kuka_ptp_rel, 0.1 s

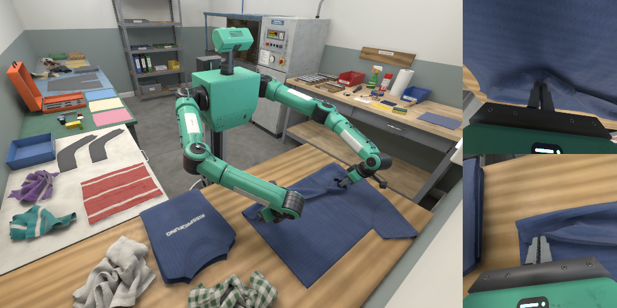R joints 80 23 -93 56 -74 109 -145, 639 -206 854, -58 -1 -81, 0 100 -1, 4. L joints 82 17 -91 37 97 -105 20, 725 243 865, -42 0 -91, 0 -100 0, 5. Torso joints 603. Base. Camera 1022 -647 1555, -66 48 -58, 57 82 3

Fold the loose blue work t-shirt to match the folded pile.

R: GRIP(2.4)
L: PTP_REL {A1 -0.12, A2 -0.18, A3 0.02, A4 -0.43, A5 -0.11, A6 0.07, A7 -0.27}
L: GRIP(1.9)
